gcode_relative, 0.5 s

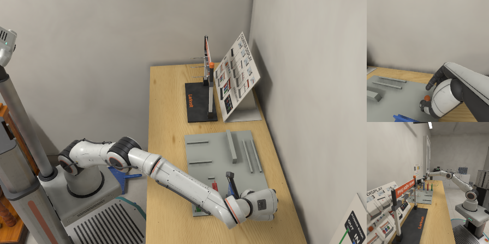R 536 -584 55, 35 54 -77, 84 -55 0, 19, tips 21 38 176, 21 96 178, 9 62 105, -14 57 94, -30 55 85. Base. Camera -112 -1056 1168, 42 60 -68, 80 -60 -3

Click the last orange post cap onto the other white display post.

G91 G1 X0.2 Y-0.8 Z-19.6 A0.0 B0.0 C0.0 S19.5
